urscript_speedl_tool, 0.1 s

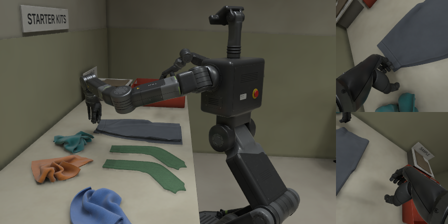R 11 399 1857, 0 100 0, -96 0 28, 46, tips 15 16 124, 21 77 125, 4 77 125, -13 77 121, -28 79 109. L -360 522 1511, -2 95 -30, -6 -30 -95, 45, tips 15 -17 125, 21 -77 125, 4 -77 125, -12 -78 122, -27 -79 110. Base. Camera 602, 1 29 96, 100 -4 0

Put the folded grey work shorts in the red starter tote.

speedl(in_tool([-0.010, 0.000, 0.013, 0.00, 0.00, 0.00]), a=5) # right
rq_move(116) # right
set_thumb([-0.001, -0.047, 0.001]) # right
set_index([0.001, 0.054, 0.003]) # right
set_middle([0.000, 0.048, 0.000]) # right
set_ring([0.000, 0.059, 0.000]) # right
set_little([0.000, 0.058, 0.000]) # right
speedl(in_tool([0.030, 0.009, -0.011, 0.00, 0.06, -0.16]), a=5) # left
rq_move(117) # left
set_thumb([0.001, 0.047, 0.004]) # left
set_index([0.000, -0.054, 0.002]) # left
set_middle([-0.004, -0.054, 0.004]) # left
set_ring([0.005, -0.055, 0.003]) # left
set_little([0.001, -0.059, 0.000]) # left
set_base([0.000, 0.000, 0.00])
